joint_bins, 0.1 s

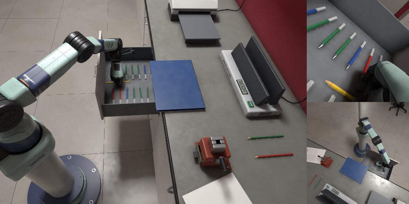R joints -4 85 20 42 140 -89 -22, 625 39 9, 0 0 -100, -68 -73 0, 8, tips 18 30 106, 18 63 108, 6 44 74, -10 40 66, -22 39 60. Camera 9 -635 1044, 49 33 -81, 63 -78 7

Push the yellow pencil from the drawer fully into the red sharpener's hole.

128 129 128 125 128 127 127 23 128 128 128 128 128 128 128 128 128 128 128 128 128 128 128
